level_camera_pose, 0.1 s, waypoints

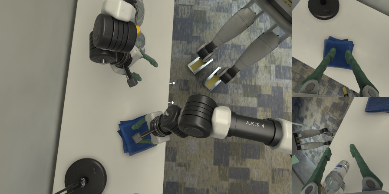R 3 742 203, 47 88 -1, -73 38 -56, 68. L -23 778 -37, -47 86 -17, -27 5 96, 35. Camera 859, 1 99 13, 100 -1 0
R501685301547588499427538444068 L494695241453586483473505596035

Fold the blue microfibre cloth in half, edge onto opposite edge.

R501685301547588499426538444068 L494697248452585480474508596035
